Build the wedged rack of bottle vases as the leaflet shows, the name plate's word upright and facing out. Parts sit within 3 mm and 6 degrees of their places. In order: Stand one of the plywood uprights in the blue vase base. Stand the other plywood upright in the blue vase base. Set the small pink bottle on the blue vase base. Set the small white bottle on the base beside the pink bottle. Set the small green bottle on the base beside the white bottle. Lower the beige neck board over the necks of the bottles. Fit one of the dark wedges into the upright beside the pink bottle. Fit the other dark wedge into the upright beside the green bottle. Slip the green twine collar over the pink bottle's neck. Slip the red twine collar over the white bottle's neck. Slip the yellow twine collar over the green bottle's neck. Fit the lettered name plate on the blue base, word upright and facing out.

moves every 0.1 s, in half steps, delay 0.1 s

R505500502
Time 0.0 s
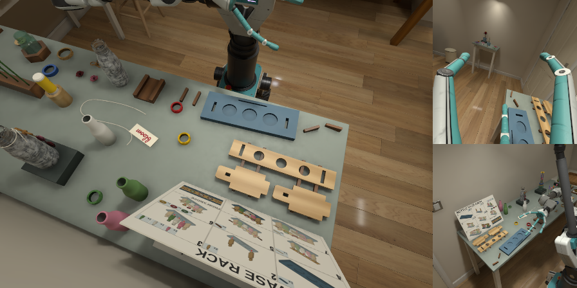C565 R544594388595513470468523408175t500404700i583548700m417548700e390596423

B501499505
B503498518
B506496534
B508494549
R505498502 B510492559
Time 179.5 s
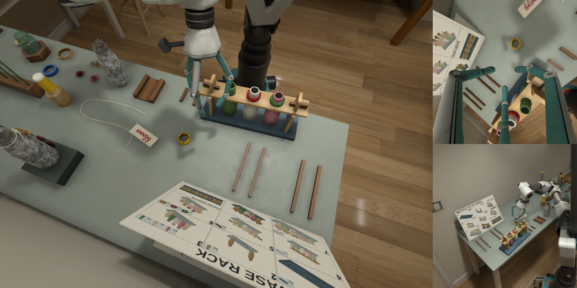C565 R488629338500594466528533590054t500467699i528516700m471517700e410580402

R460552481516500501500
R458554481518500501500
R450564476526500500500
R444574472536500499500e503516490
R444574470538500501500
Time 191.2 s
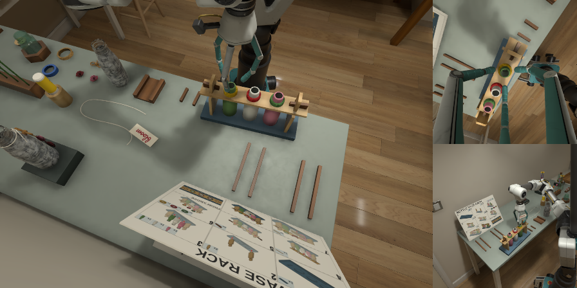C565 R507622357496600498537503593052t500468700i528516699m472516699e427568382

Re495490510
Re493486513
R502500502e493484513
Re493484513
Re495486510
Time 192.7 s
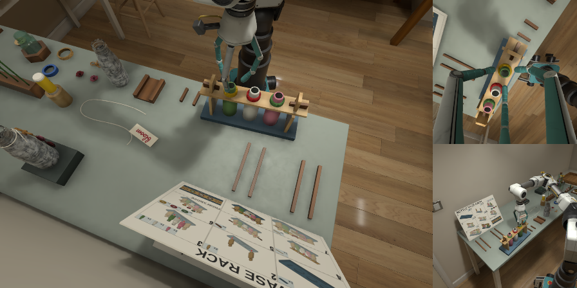C565 R507622357496600499537503593052t500468700i528516699m472516699e427555387

Re497472510
Re497470510
Re497466510
Re497464510
R500498502e497464510
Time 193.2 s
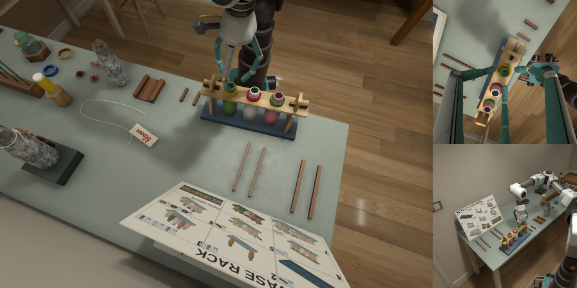C565 R507622357496600499537502593052t500468700i528516699m472516699e427547388

Re497468508
Re498468506
Re498468506
R502496502e496470506
Re498472504
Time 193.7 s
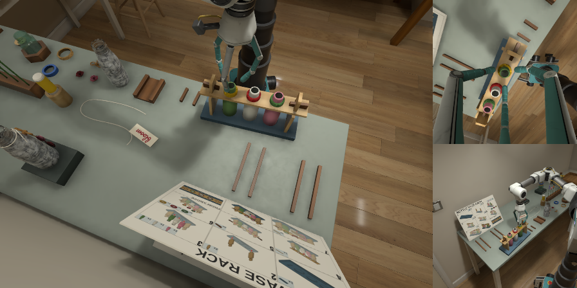C565 R507622357496600499537503593052t500468700i528516699m472516699e428540389

Re498474504
Re496478504
hold
Re496486504
R502496502e496486504
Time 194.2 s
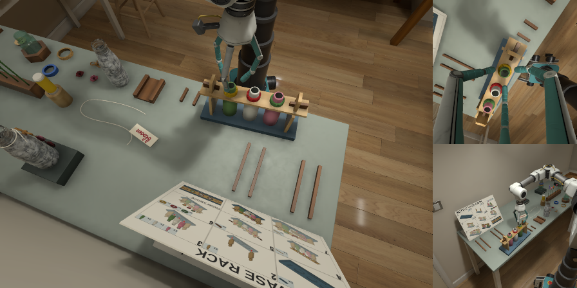C565 R507622357496600499537503593052t500468700i528516699m472516699e428535389

Re494490504
hold
hold
hold
hold
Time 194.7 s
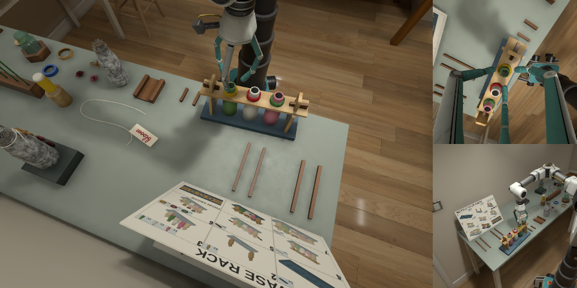C565 R507622357496600499537502593052t500468700i528516699m472516699e428534389

hold
R494462500496502502500t500498500i502501500m498501500
R482432497494504502500t500492500i507504500m493504500
R451422488492508503500t500487500i511507500m489506500
R420438478492508505500t500484500i514508500m486508500
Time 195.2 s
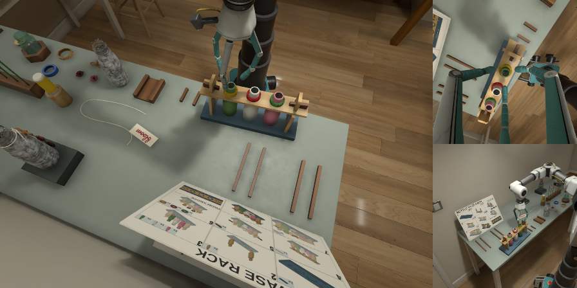C565 R505615356496600496538505592062t500462700i532519700m467519699e425530392

R393464468492510505500t500484500i515508500m486509500
R381482463492508505500t500484500i515508500m485509500e440500577
R377492461492508505500t500484500i515509500m485509500
R377496461492508505500t500489500
R377500461492508505500
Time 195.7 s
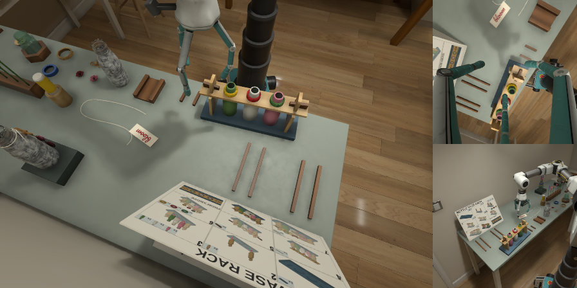C565 R481609348493599491544511589118t500435700i556532700m444533700e413531407

R379508461492508505500
R381524463490508505500
R387542465490508505500
R399564470490510505500
R412584473490510505500
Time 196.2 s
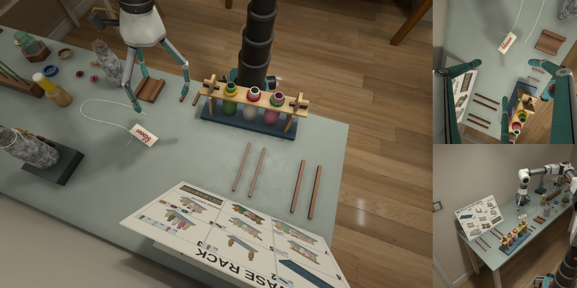C565 R454614339490598486549517586123t500432700i559534700m441534700e406536419

R428600477490508505500e489524519
R438610483490508505500e495520510
R447614484490508505500
R451614486490508503500
R457600489490506503500
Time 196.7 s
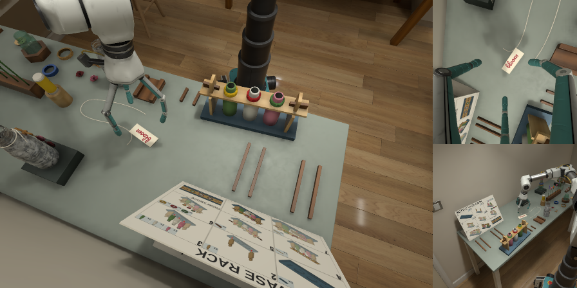C565 R439638333486597481554524581123t500432700i559534700m441534700e406541420

R465580493492504503500
R480546496
R492520499
hold
hold
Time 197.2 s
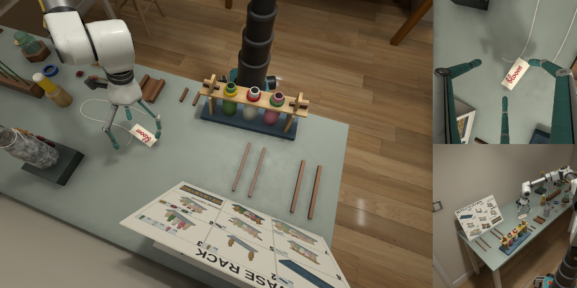C565 R432651331484596477555528579123t500432700i559534700m441534700e406544420

hold
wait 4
R504494502
hold
hold
hold
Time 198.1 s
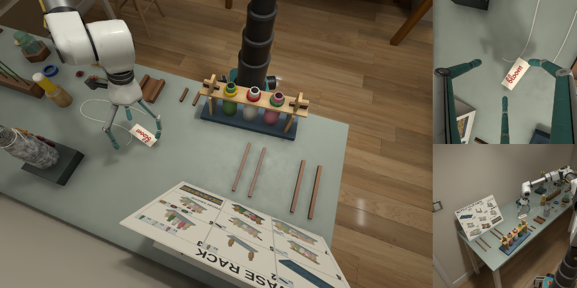C565 R433651331484596477555528578123t500432700i559534700m441534700e406544420

Rt500499500
Rt500495500i504502500m496502500
Rt500486501i512507501m488507501
Rt500481501i519511501m481511501
Rt500482500i519511500m481511500
Rt500487499i511506499m489506499
hold
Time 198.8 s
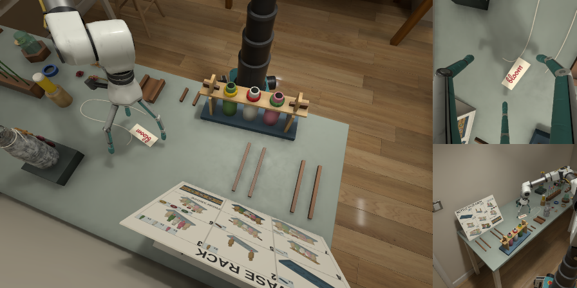C565 R433651331484596477555528578174t500408700i582547700m418547700e406544420

hold
hold
R502486504496498502500t500503500i498499500m502499500
R502474506492496505500t500508500i493496500m507496500
R501464508488494505500t500511500i490495500m510494500
R501462508489492507500t500511500i491495500m509495500
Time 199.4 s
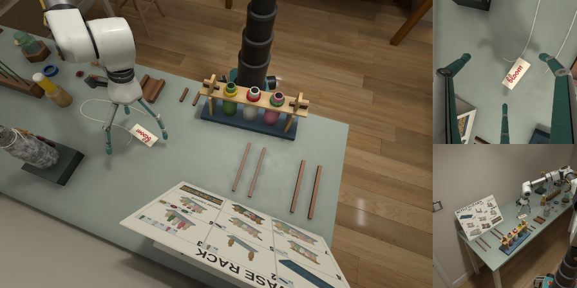C565 R432649332483595475554531578166t500410700i578545700m422545700e405543422

R501462508489492507500t500511500i491495500m509495500
R502464506490490507500t500511500i491495500m509495500
R502464506490492507500t500511499i491495499m509495499
R502462506492492507500t500511500i491495500m509495500
R503462508492492507500t500512500i490494500m510494500
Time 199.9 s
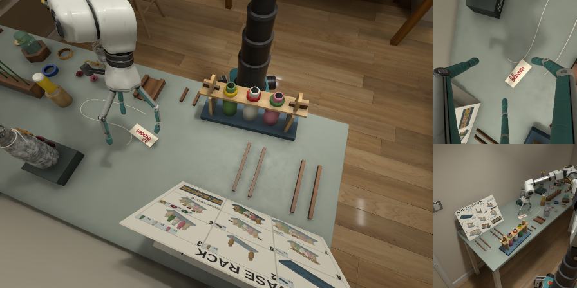C565 R432641332480592466547539579129t500430699i562536700m438536700e402542428

R502462506492492507500t500512500i490494500m510494500
R503464508494492506500t500511500i490494500m510494500
R500464506494492506500t500512500i490494500m510494500
R500462506496492506500t500512500i490494500m510494500
R502462506496492504500t500512495i490494500m510494500
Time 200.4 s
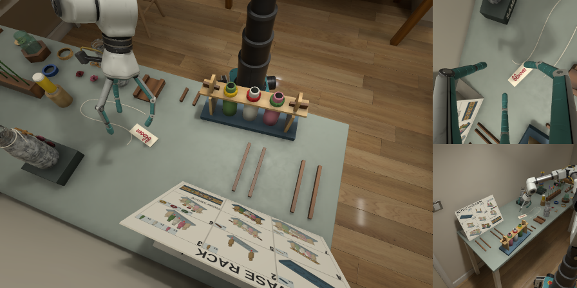C565 R432633333478589460540545580091t500450700i546527700m454526700e401542433

R502462506498492504500t500512483i490494491m510494491
R501466508498492504500t500507487i490494481m510494481
R499478514500492504500t500504487i495497487m505497487
R496492520502492504500t500503489i497498487m503498487
R495510518502492502500t500503499i497498500m503499500
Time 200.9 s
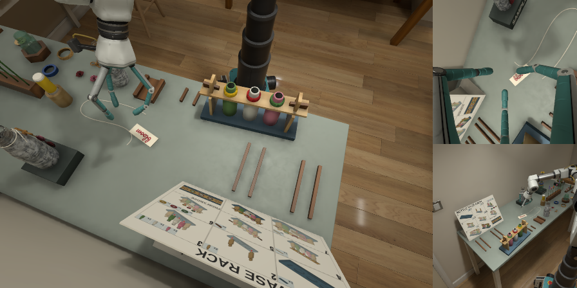C565 R432627334478588458534547581058t500465681i531518683m469518683e400541437

R497522514504492502500t500508498i490494496m510494496
R499530508504492502500t500501499i499500499m501500499
R498530506506492502500t500504495i495497496m505497496
R500532504506492500500t500507495i492495495m508495495
R500530504508492497500t500509495i490494495m510494495
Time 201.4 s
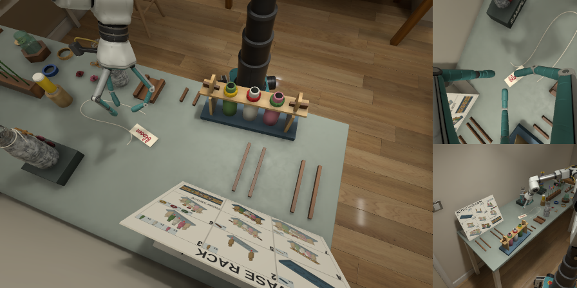C565 R430632336479589460528545585042t500472675i523513678m477513678e400542438

R500532504510492497500t500495501i506504501m494504501
R498532504510492497500t500490502i512507500m488507500
R498532506512492497500i510506499m490506499
R498530504512492497500
R500530504514492497500
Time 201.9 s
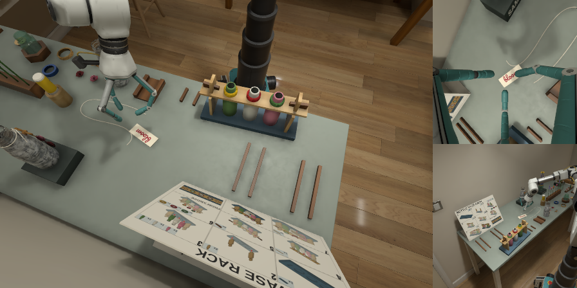C565 R430640337484593466524537590052t500468674i528516674m472516674e401543435

R500530502516492497500e506498473
R498530504516492495500e508498471
R498530502516492495500
R498532504518492495500
R498530502517492493500
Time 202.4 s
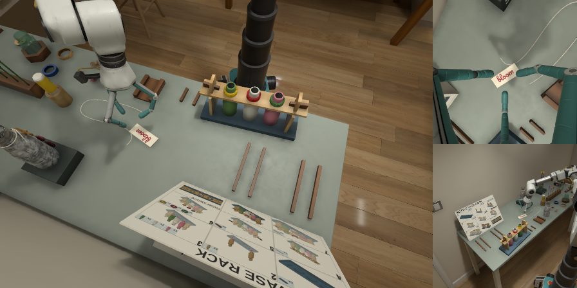C565 R430648338489596476519526595053t500467674i528516674m472516674e402543429

R498530502517492493500
R498530502517494493500
R500530502519492492500
R500532502519492492500
R498532502519492490500
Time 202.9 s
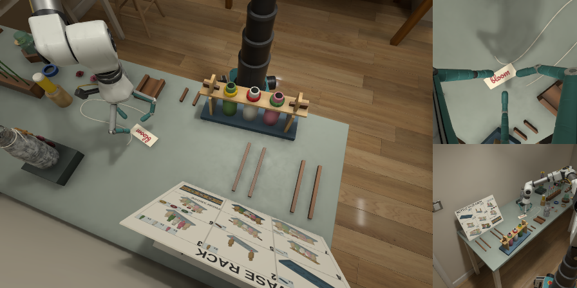C565 R430655339495599490514511598053t500467674i528516674m472516674e405544421

R498528502517494491500
R498518504511496493500
R502508502506498498500
hold
hold
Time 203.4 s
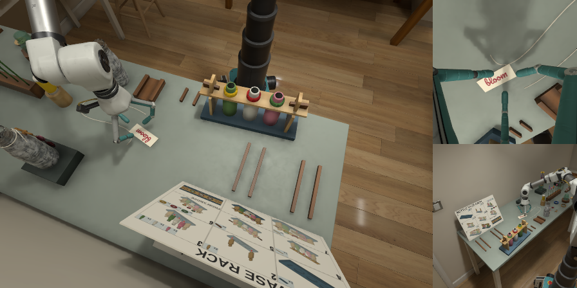C565 R429661340500600500511500599053t500467674i528516674m472516674e408546417

hold
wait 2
R502512504496498502500
R502530504494498504500
R500542506494498506500
R500540504496500504500
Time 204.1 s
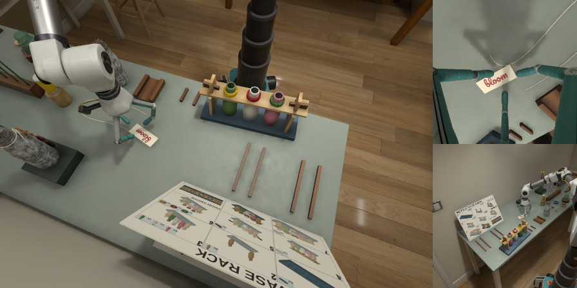C565 R429664340499600498511502599053t500467674i528516674m472516674e408547416

R502526502
hold
hold
R500500504m499500501
hold
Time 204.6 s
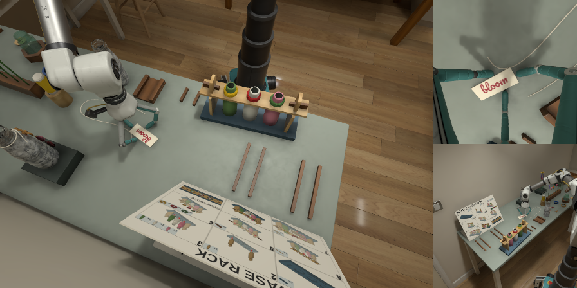C565 R429669340498600497511503599052t500467674i528516674m472516673e408549415

Rm499500502
hold
R500504502
R500506502t500501500i499499500m501499500
R500510502t500504498i495497498m505497498
R500510502t500505498i494496498m506496498
Rt500504498i495497498
Rm502498499
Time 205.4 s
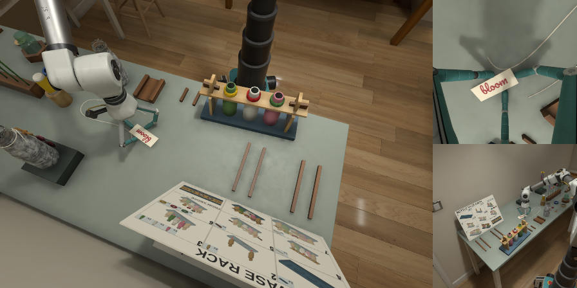C565 R429669339498600496511504599044t500470672i524514671m476514671e409549415

Rt500503499i498499499
R500506504
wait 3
R500496506
R503486508
R509468513500498500500
R520452525500496500500t500502499i498499499m503498498
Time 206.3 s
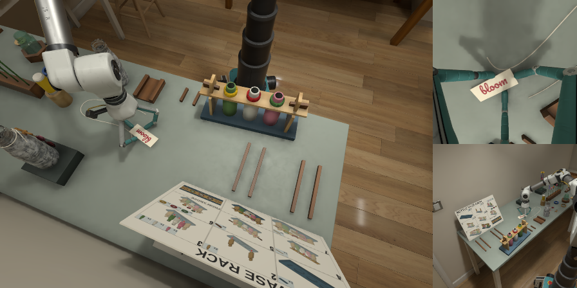C565 R429669340498600497511504599043t500471672i523514671m476514671e408548416

R540460547502490500500
R560478570502486500500
R573494583504484498500e486488529
R577498588504482498500i499499499e488490527
R577500588504482498500e490494525
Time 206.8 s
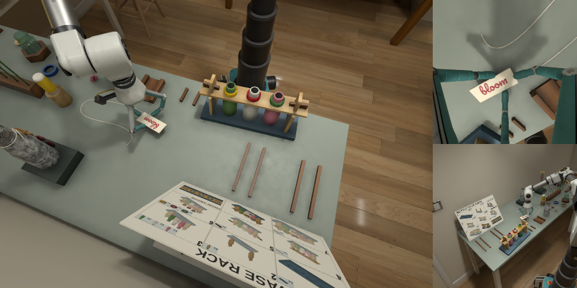C565 R440663352498600497502503600042t500471671i523513670m476514670e405545423

R577500590504482498500e490502527
R575500590504484498500t500504494i497499495m504497495
R575500588504484498500
R568500581504484500500t500503496
R560500570504486500500i499499499
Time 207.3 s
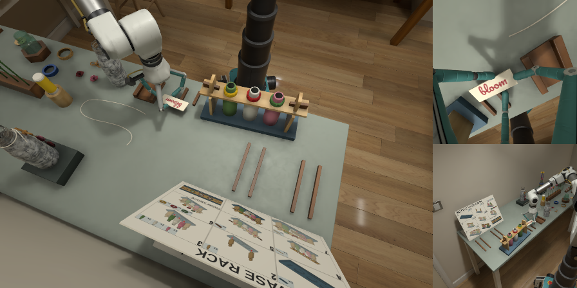C565 R456664371500600499489501599038t500473666i521513666m478513666e403546427

R540498545t500503500i498498500m503498500
Rt500500501i500500502m500500502
R507498508t500503502i498498502m502499502
Rt500503502i497498502m503498502
Rt500504501i496498501m504498501
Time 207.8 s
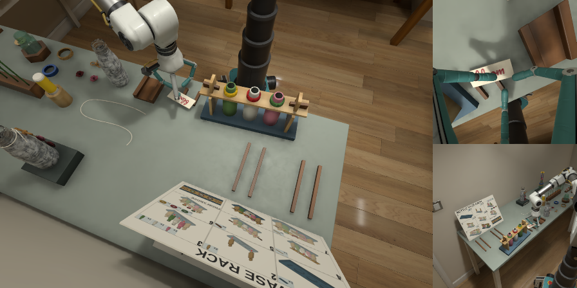C565 R462664378500600501484499599031t500477667i519511667m481511667e403546427

Rt500505500i496498500m504498500
Rt500506500i495497500m505497500
Rt500505500i496497500
R502488502t500494500i506503500m494504500
R502468502t500487500i512507500m487507500
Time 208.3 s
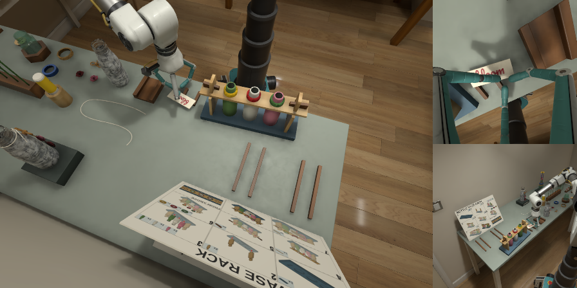C565 R462664378500600501484499599016t500485668i512507668m488507668e403546427

R502450502t500487500i512507500m487507500
R502442502
R502452502i503502500
R502470502
hold
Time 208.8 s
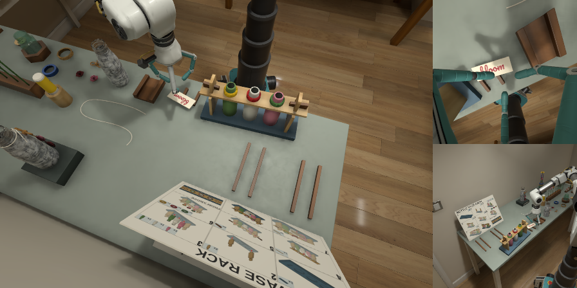C565 R462655378500600501484499599047t500470668i526515668m474515668e402545431

hold
hold
hold
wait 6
R502490502500486498500t500495514i504503514m496503514
R502482500502472496500t500489529i509505529m491506529
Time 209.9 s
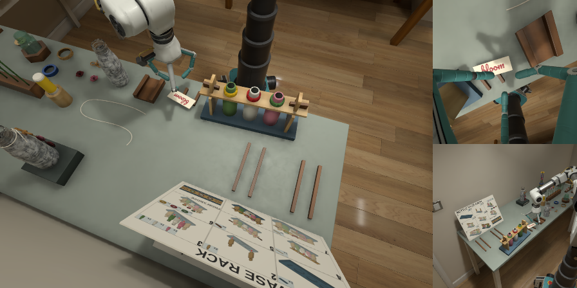C565 R462654378500600501482499598052t500468673i528516672m472516672e402544432

R502474500502462494500t500486525i511506527m489507527
R502470500503458492500i508505513m492504513
R502470500503456492500t500485504i513508504m487507504
R502470500503456492500t500482502i516509501m484509501
R502470500503456492500t500481501i517509501m483510501
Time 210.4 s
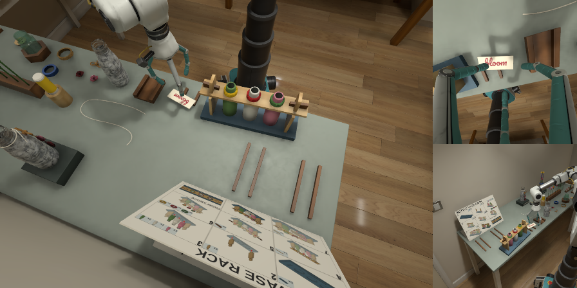C565 R462648378505600504453499588102t500442699i550529699m450528699e401544435

R502470500501456492500
R502470500501456492500t500495500
R502470500503456492500
R502470498504456494500
R502470498504456494500
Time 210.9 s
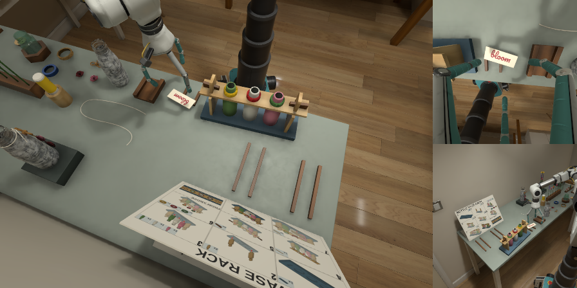C565 R462642378509599508426501568124t500431699i559534700m440534700e400543436

R504470500503456492500
R504470500503456492500
R504470500503456492500
R502470498501456492500
R504472500503456492500
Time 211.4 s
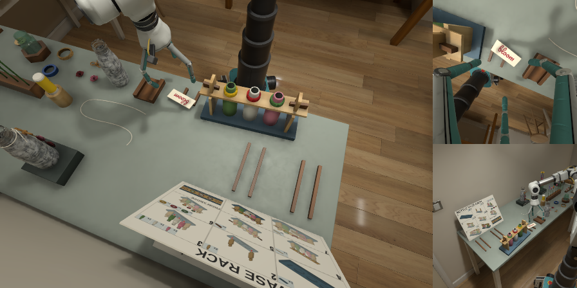C565 R463636378511598514408505540124t500431699i559534700m440534700e401543435

R504474498503456492500
R508480493501456492500e504494480
R511490489501456490500e504492480
R511502491499456488500
R508514493499458486500
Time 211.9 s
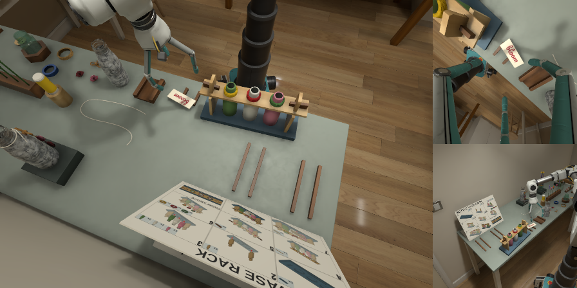C565 R464633376513597519401512507124t500431699i559534700m440534700e402542430

R504522496499458484500
R504526498497458484500
R504526498497458484500
R504526498497458484500
R504526498497458484500
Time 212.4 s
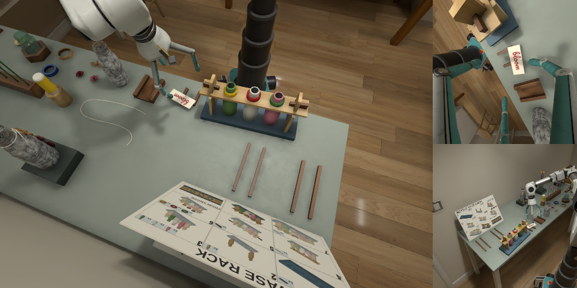C565 R465639375518596523406523475124t500431699i559534700m440534700e403543428

R504526496497458484500
R504524498499458484500
R506524498499458486500
R506526496497458486500
R506526496497458484500
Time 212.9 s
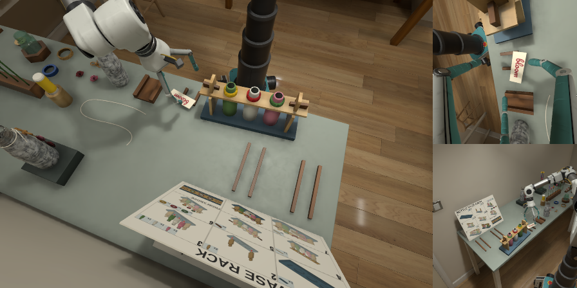C565 R466645374521594528422533447124t500431699i559534700m440534700e404545423

R504526496497458484500e508504479
R504524498497458484500
R504522498497462486500
R504520498499466488500
R504512500499478492500
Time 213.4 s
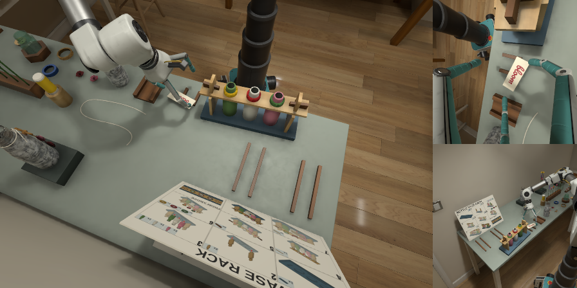C565 R466650374522592533445540426124t500431699i559534700m440534700e407546418

hold
hold
hold
hold
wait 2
R505510508
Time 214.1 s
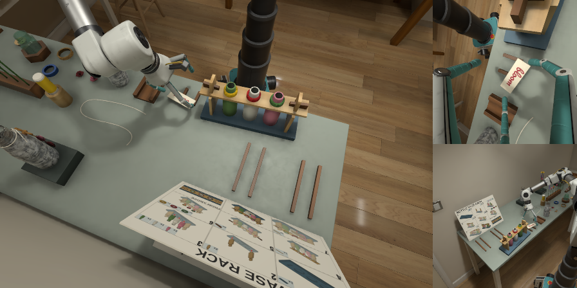C565 R467651373522591534449540424124t500431699i559534700m440534700e407547417

R509522511
R511532515
R511530513
R507520510
R504508506
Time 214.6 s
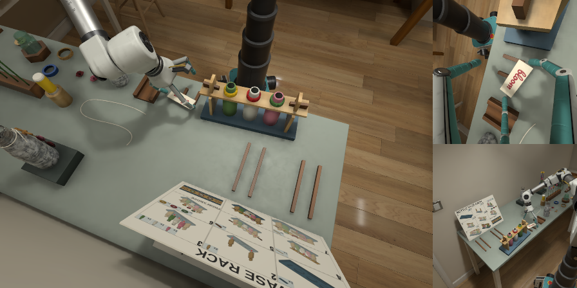C565 R468656376522591534449541424124t500431699i559534700m440534700e408549417

hold
Rt500503500i498499500m502499500
Rt500504500i495498500m505497500
Rt500511500i486492500m514492500
Rt500502500i498499500m502499500
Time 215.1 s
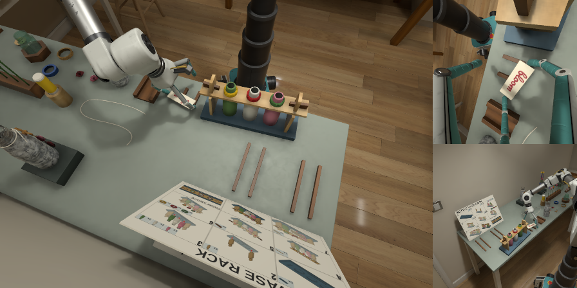C565 R468657376522591534449540424113t500437699i555531700m445531700e408549417

Rt500501500i499500500m501500500
Rt500497500i500502500m500502500
Rt500502500i498500500m502500500
Rt500501500
Rm503500500
Rt500499500i497500500
